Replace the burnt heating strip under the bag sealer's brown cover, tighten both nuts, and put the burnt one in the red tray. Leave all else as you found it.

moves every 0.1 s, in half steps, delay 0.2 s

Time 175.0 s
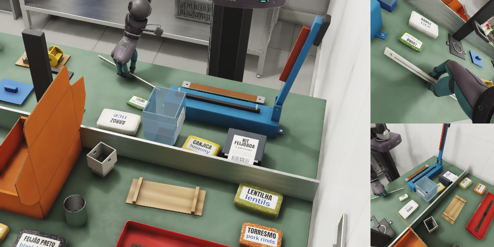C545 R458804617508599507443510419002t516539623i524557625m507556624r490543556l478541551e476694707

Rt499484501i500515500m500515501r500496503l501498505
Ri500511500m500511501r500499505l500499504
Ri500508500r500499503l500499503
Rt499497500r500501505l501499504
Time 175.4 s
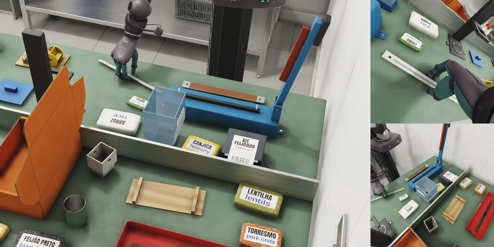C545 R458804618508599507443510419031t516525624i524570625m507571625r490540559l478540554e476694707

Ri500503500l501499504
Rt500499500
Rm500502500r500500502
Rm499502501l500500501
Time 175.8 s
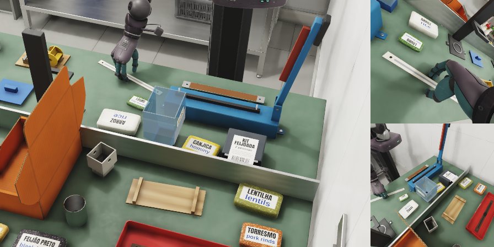C545 R458804618508599507443510419036t515522624i524574625m507572625r490541565l479539559e476694707

Ri500500501
Rr500499501
hold
Ri500499500
Rm501501500
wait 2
R502486501
R502470501499500502500i500499499
R502458497494500506500
R503454495491500511500m500499500
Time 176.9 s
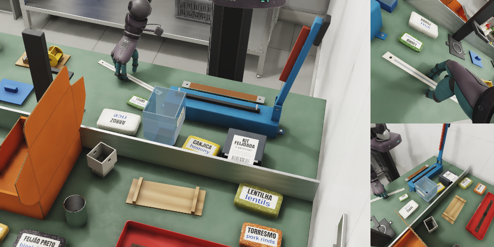C545 R458803618508599507443510419036t515522624i524573626m507573625r490540566l478539560e477693707

R504460493488502514500
R502470494489502512500i500500501
R502482497492502509500
hold
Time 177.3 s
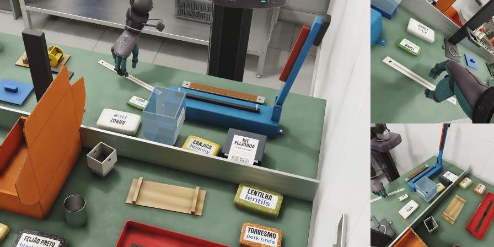C545 R458797617503600502442504418036t515522624i524572625m507573625r490540566l478539560e478690710

hold
hold
hold
R502498501
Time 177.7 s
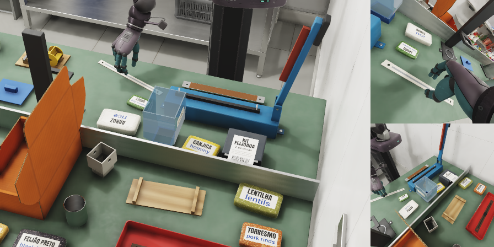C545 R458795616500600499442500419035t515522624i524572626m507572625r490540566l478539560e478691711

hold
Rt500496501i500505501m499496498
Rt499486502i497516502m499483487
Rt500475501i496526500m499473469
Rt500472498i494526497m500477460
Rt501480497i494517496m501489467
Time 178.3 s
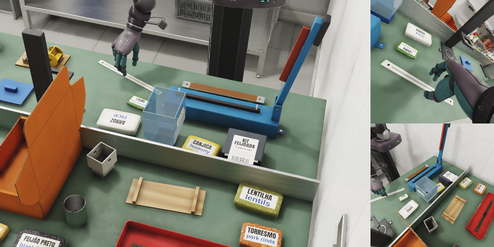C545 R458795616500600499442500419048t515508626i521589628m505554610r490540566l478539560e478691711

Rt500490497m501497483
Rm500499494
Rm500501496
Rt500510501i500495501
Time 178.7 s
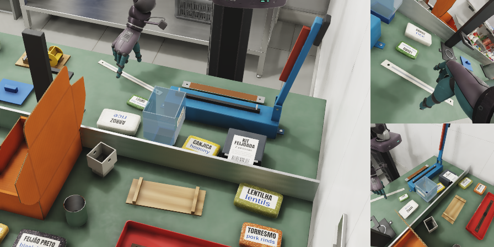C545 R458795616500600499442500419070t515489623i515605624m506543578r490540566l478539560e478691711

Rt500516500i499489501
Rt500516496i500487501m500500499
Rt500513490i500487494
Rt501512484i500487487
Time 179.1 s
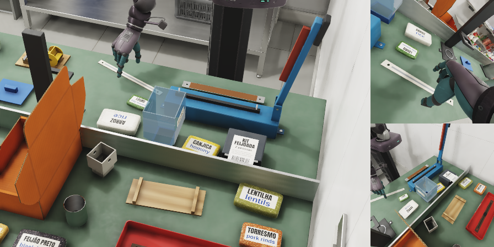C545 R458795616500600499442500419051t515503623i515594625m506544575r490540566l478539560e478691711

Rt501511487i501488483
Rt501513492i501490488
Ri501490495
Rt500501499i500498499
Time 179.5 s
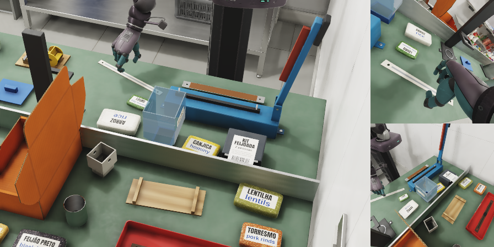C545 R458795616500600499442500419027t516518607i516577608m506544574r490540566l478539560e478691711

Rt500501500i500496500
Ri500497500
hold
Rt500499500
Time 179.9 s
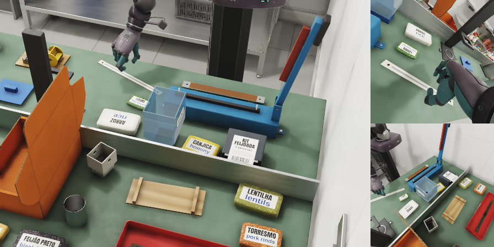C545 R458795616500600499442500419020t517522607i517571608m506544574r490540566l478539560e478691711

Rt500502499i501496499m500500498r500500499l501501499
Rt500501500i500501500m501500500r500500501l501500500
Ri500501500m500500501
Rm500500501r500500501
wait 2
R500518500
R499536502
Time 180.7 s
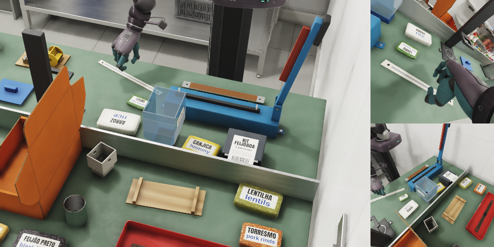C545 R458795616500600499442500419018t517524607i517570607m506544574r490540566l479539560e478691711

R498552503e481556504
R498556503
R499552502
R499544502
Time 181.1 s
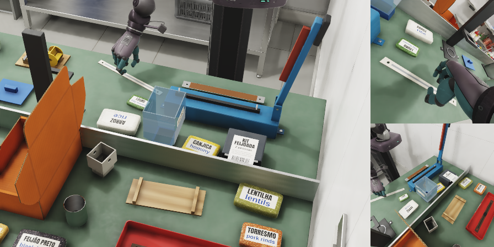C545 R457801616500600499442500419018t517524607i517570607m506544574r490540566l479539560e476697711

R500536500
R503532499
hold
hold
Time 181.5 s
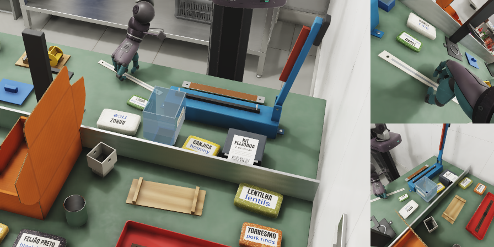C545 R457808616500600499442500419018t517524607i517570607m506544574r490540566l479539560e474703711

R502504501
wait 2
Rt501505500i500496501
hold
Ri501496501
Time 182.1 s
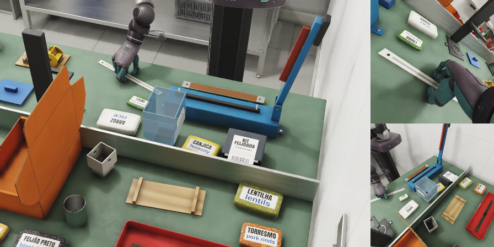C545 R457809616500600499442500419018t517524606i517570607m506544574r490540566l479539560e474704711

Ri500496500
Ri500496500
Rt500502500i500496500
Rt500503501i500496501
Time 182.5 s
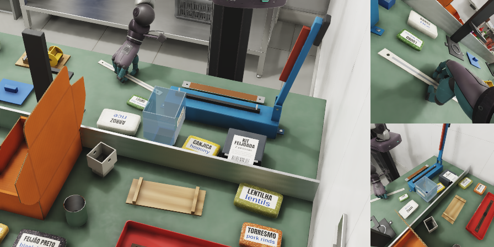C545 R457809616500600499442499419010t517529606i518565607m506544574r490540566l479539560e474704711

Rt500503501i500496501
Rt500499500i500500501
Rt500502498i500497498m500500499r500500499l500500499
Rm500500497r500500497l500500498
R502494501t501504499i501497499
